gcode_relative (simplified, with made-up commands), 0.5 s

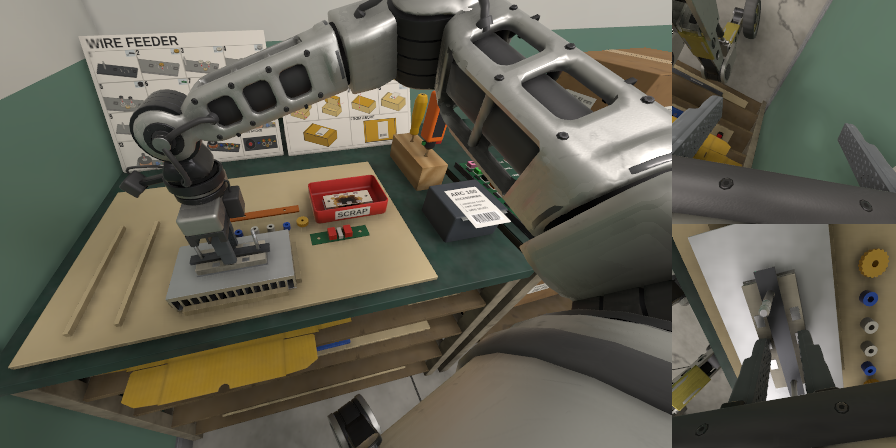R 434 -24 83, 0 0 -100, 95 -30 0, 27. L 20 375 246, 0 0 -100, 0 100 0, 110. Base. Head -30 45. Camera 110 -41 409, 61 -36 -70, -51 -86 0

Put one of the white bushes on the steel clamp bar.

T1 G91 G1 X10.0 Y-11.7 Z66.1
